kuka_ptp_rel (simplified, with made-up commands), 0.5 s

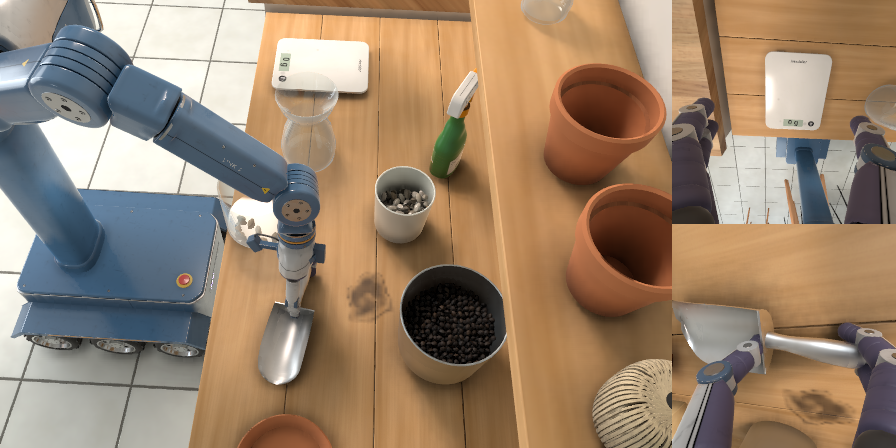R joints 127 17 76 -32 -50 -76, 618 -412 32, 0 -26 -97, 12 96 -25, 71, tips 0 -26 152, 12 59 146, -12 65 145. L joints 136 0 50 0 -84 90, 666 225 260, 2 0 -100, 0 -100 0, 126, tips 0 75 145, 12 -74 147, -12 -74 147. Torso joints 686. Camera 692 -834 950, -1 53 -85, 100 5 2

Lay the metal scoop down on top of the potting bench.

R: PTP_REL {A1 -0.29, A2 -0.25, A3 -0.21, A4 0.25, A5 0.03, A6 0.01}
R: GRIP(84.8)
R: SET_thumb({thumb_x 0.0, thumb_y -29.4, thumb_z 2.3})
R: SET_index({index_x 0.5, index_y 21.6, index_z -1.8})
R: SET_middle({middle_x 0.0, middle_y 24.9, middle_z -3.0})
L: PTP_REL {A1 -0.18, A2 0.02, A3 -0.25, A4 0.00, A5 -0.11, A6 -0.01}
